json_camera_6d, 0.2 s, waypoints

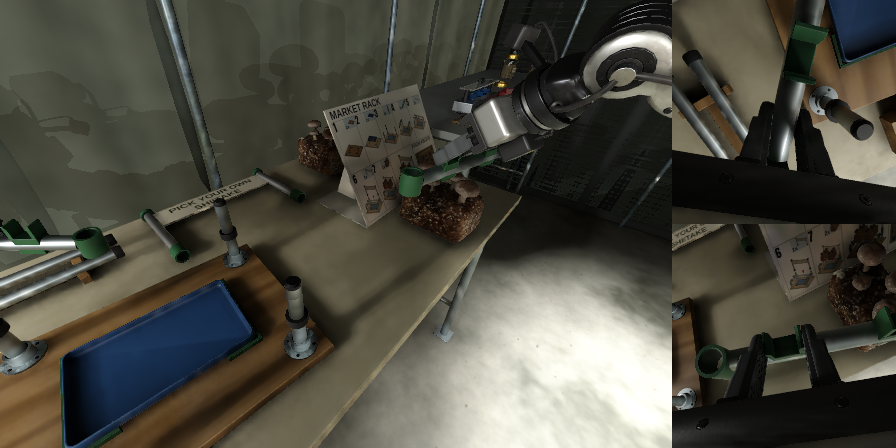R 178 -108 430, -37 19 91, 85 -32 42, 33. L -487 27 398, 22 77 60, 9 60 -79, 21. Base. Camera 443, 0 -80 -60
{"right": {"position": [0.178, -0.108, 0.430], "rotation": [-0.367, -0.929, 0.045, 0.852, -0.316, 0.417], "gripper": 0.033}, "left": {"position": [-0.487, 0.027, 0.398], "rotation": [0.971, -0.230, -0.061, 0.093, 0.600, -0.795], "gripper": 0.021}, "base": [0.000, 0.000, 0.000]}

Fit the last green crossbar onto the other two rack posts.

{"right": {"position": [0.133, -0.099, 0.418], "rotation": [-0.504, -0.863, -0.043, 0.694, -0.434, 0.574], "gripper": 0.000}, "left": {"position": [-0.468, 0.027, 0.354], "rotation": [0.966, -0.094, -0.243, -0.142, 0.589, -0.795], "gripper": 0.000}, "base": [0.000, 0.000, 0.000]}
